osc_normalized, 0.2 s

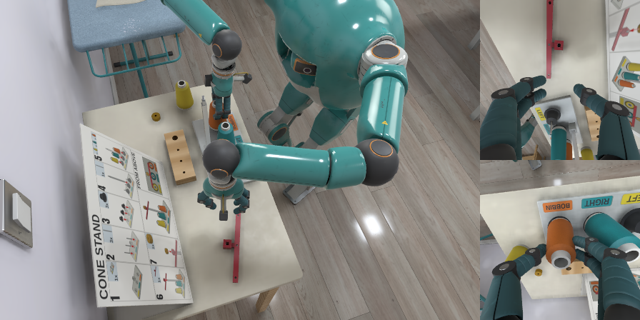R 421 -34 113, 13 -5 -99, 39 92 0, 37, tips 0 -27 145, 12 26 146, -12 27 146. L 594 238 132, -1 1 -100, 78 -62 -1, 42, tips 0 30 145, 12 -29 147, -12 -29 147. Base. Camera 784 523 964, -31 -38 -87, -79 61 2

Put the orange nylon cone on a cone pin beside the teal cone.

[0.002, -0.003, -0.003, 0.003, -0.004, 0.000, 0.40, 0.000, -0.062, 0.013, 0.000, 0.050, 0.009, 0.000, 0.056, 0.009, 0.000, 0.000, 0.000, 0.000, 0.000, 0.000, 0.34, 0.000, 0.000, 0.000, 0.000, 0.000, 0.000, 0.000, 0.000, 0.000, 0.000, 0.000, 0.000]
